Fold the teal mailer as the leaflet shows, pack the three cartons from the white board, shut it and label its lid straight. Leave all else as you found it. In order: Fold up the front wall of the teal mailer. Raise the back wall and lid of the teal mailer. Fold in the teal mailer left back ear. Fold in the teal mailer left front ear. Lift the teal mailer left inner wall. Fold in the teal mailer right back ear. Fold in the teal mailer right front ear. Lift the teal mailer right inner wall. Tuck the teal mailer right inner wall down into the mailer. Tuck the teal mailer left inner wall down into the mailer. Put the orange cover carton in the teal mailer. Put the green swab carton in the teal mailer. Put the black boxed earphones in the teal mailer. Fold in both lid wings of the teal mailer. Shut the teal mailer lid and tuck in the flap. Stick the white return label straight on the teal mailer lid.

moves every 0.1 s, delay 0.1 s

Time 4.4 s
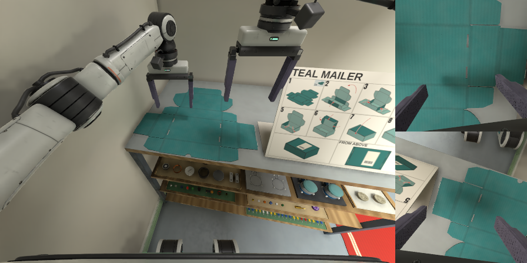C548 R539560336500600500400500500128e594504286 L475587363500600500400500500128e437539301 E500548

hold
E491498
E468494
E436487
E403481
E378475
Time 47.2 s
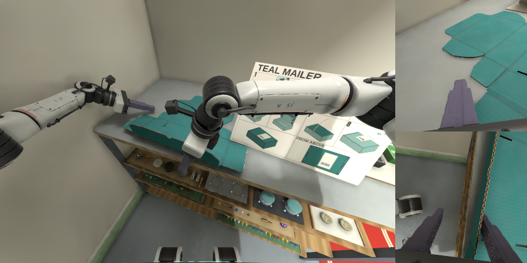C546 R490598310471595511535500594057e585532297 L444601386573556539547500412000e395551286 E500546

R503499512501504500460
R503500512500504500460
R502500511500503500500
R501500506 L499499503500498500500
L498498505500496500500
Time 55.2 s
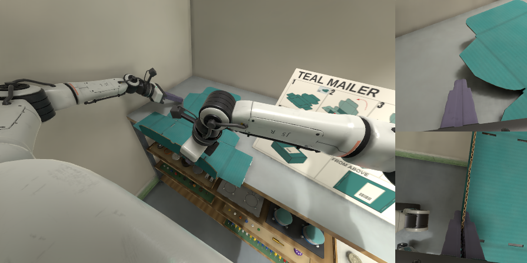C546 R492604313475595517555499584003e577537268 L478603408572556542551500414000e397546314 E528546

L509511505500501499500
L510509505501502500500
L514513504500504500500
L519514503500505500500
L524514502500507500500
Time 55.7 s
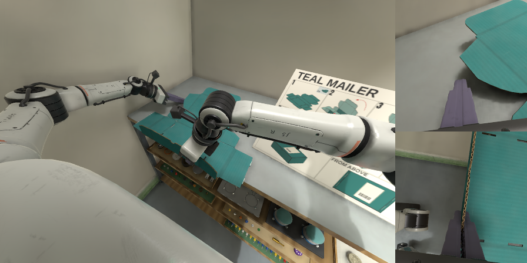C546 R492604313475595518555499584003e577538269 L481605410574554540548500412000e402549317 E528546

L501503502500500500510 B500500500
L500503501500500500505
L500503501
hold
L500503501
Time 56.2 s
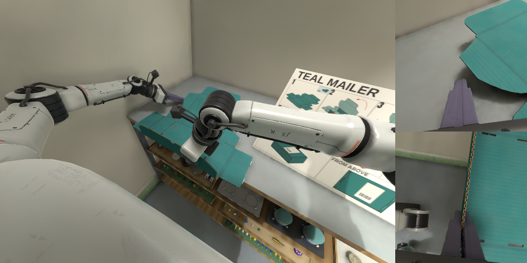C546 R492604313475595517555499584003e577537269 L480604410574554540547500412002e402549317 E528546

L502502500500501499500
L507498503502505495500
L512495505504508492500
L515495505503508492500
L516497504502508494500
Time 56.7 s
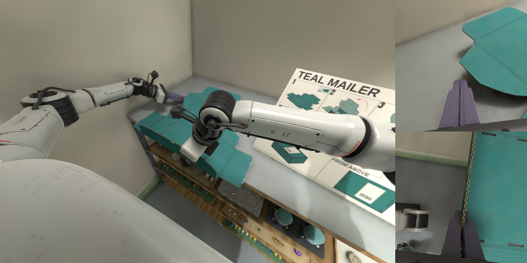C546 R492604312475595517555499584003e577537268 L484603411581546535540500408000e405553318 E528546

L517500503502507497500
L516501503501506498500
L509500502
L503500501
hold
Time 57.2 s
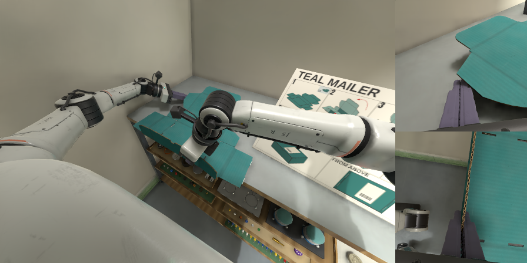C546 R492604312475595517555499584003e577537268 L491603413587541527530499405000e418557323 E528546

L500500500
R500500500500500500540 L501499500
R500500500500500500540 L502497499500501500500
R500500500500500500540 L504495498500502500500
R500500500500500500540 L505495498
R500500500500499500540 L505496497500501501500
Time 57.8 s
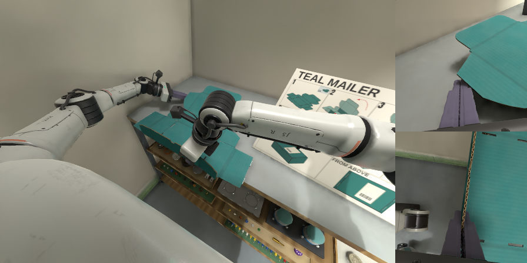C546 R492604313475595518555499583003e577537268 L492602412587541526529500404000e418557323 E528546

R500500500500499500540
R501496499500500500540
R506477496500500500540
R512459493
R519454494500500501500
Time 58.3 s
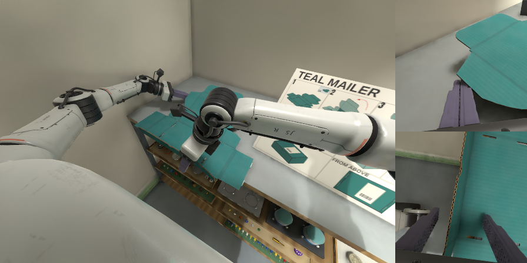C546 R493602312475595518555499584083e579535268 L493601412587542525528500404000e418556323 E528546

R526460497501500503500
R537473501502500505500
R546488504503499507500
R550502503503499507500
R549512501503500506500
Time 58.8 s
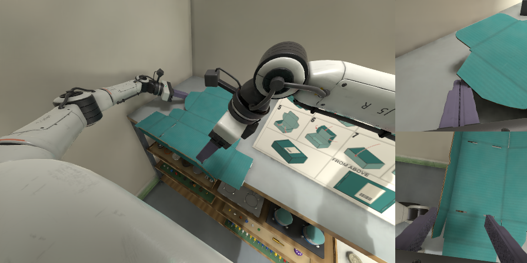C546 R508582311469593521555499584090e596531258 L493601412587542525528500404000e418556323 E528546

R544522497504500505500
R537532494504500505500
R524542495
R511544497501500502500
R504533499
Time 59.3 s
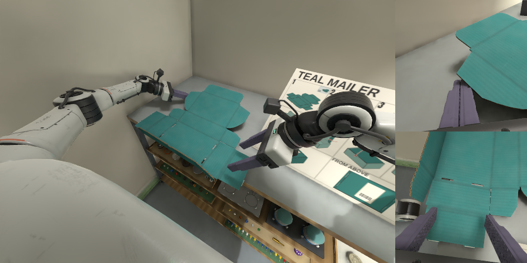C546 R532596310459587527554500584090e614545240 L493601412587542525528500404000e417556323 E528546

R502520499
R501511500
R500512499
R500513499 L502500499499501503500
L504497498498502506500
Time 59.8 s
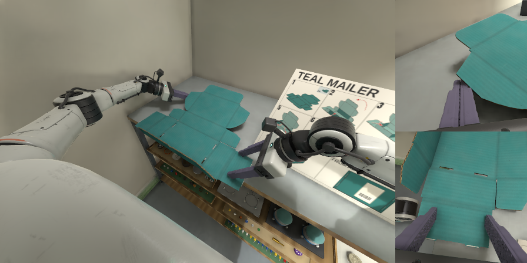C546 R533605310457586528554500584090e615550237 L493601412587542525528500404000e418556324 E528546

L505492496497503511500
L505487493496505515500
L503476488496507515500
L498464481497509513500
L488454468498513513500
